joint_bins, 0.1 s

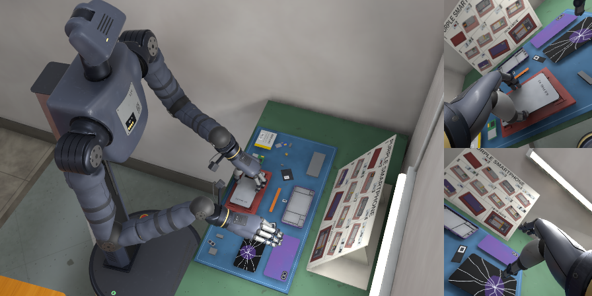R joints 5 12 -15 113 -6 -54 24, 569 -164 124, 44 5 -90, 90 -1 44, 96, tips 15 -12 123, 21 106 124, 4 106 125, -13 107 122, -28 104 102. L joints 12 12 -38 112 -3 -82 33, 470 56 59, 0 -1 -100, -99 13 0, 57, tips 14 -11 124, 24 -81 126, 6 -84 125, -10 -43 56, -22 -42 51. Torso joints 824. Camera 719 -955 1548, -20 60 -78, 96 26 -5

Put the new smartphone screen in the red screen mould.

128 128 128 128 128 128 128 255 128 128 128 128 128 128 128 128 128 128 128 128 128 128 128 127 128 128 126 126 131 130 112 128 128 128 128 128 128 128 128 128 128 128 128 128 128 128 128
